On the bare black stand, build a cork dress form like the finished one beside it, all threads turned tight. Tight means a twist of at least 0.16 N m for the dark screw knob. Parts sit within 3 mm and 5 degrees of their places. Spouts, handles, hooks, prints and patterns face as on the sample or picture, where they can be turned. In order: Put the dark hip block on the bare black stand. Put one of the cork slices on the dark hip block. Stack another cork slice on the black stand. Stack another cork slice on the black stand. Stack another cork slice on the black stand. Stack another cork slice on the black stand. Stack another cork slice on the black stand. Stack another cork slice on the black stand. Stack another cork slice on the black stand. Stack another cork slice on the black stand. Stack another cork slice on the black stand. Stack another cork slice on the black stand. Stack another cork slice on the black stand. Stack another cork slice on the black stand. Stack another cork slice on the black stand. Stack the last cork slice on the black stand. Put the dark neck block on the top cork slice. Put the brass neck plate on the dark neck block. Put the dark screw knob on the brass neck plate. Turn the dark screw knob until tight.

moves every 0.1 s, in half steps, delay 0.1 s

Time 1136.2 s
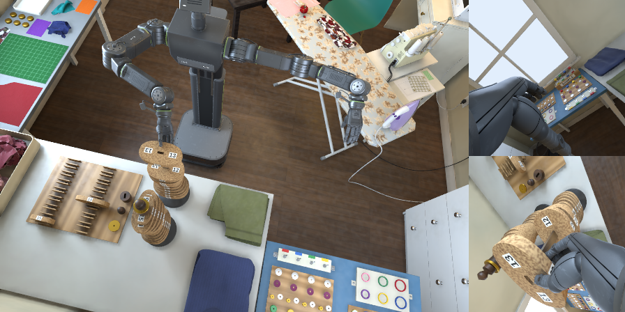C565 R451767385509499400497600498017t513524605i518553606m503553605r489553602l476551591e394744477 L645770412496595470511530595080t513510603i518411604m503410605r489410602l476412586e601759495

R497536503
R497538503
R499538502
R499532504
R499524504
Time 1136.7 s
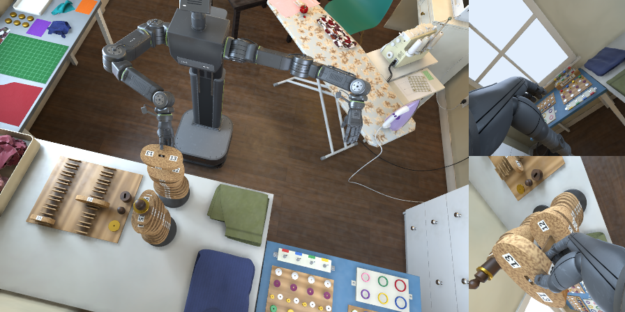C565 R451774385509499400497600498017t513524605i518553606m503553605r489553602l476551591e394748477 L645770412496595470512530595080t513510603i518411604m503410605r489410602l476412586e601759495

R497512505500498500500
hold
R497500503
R499500502500500500500
hold
